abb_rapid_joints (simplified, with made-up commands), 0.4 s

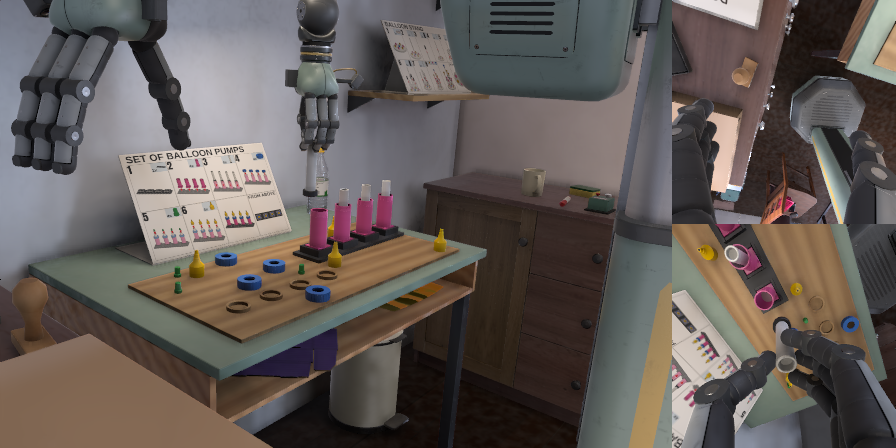R joints 111 48 -118 111 -72 9 7, 492 -260 250, 0 2 -100, -81 58 1, 15, tips 0 -15 144, 23 6 145, 0 17 147, -23 10 145. L joints 156 74 -146 141 -84 16 -120, 333 354 323, 0 0 -100, 0 -100 0, 126, tips 0 76 145, 23 -74 147, 0 -74 147, -23 -74 147. Torso joints 715. Base. Camera -74 724 398, 44 -86 -26, -88 -47 5
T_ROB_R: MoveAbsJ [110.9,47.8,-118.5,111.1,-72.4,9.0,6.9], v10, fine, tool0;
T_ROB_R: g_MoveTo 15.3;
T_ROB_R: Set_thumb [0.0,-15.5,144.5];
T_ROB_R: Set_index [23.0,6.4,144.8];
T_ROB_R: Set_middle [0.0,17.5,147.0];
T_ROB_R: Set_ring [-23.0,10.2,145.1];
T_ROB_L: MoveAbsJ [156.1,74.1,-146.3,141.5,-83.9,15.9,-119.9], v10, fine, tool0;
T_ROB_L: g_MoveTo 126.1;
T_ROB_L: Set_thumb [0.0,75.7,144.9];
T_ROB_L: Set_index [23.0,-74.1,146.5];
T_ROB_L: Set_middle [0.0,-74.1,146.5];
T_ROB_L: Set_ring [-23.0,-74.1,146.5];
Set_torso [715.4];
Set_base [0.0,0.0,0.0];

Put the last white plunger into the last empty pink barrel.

T_ROB_R: MoveAbsJ [109.0,52.6,-120.9,107.7,-71.0,7.0,-1.2], v150, fine, tool0;
T_ROB_R: g_MoveTo 0.3;
T_ROB_R: Set_thumb [0.0,-10.3,142.8];
T_ROB_R: Set_index [23.0,5.8,144.8];
T_ROB_R: Set_middle [0.0,8.2,144.0];
T_ROB_R: Set_ring [-23.0,9.7,145.2];
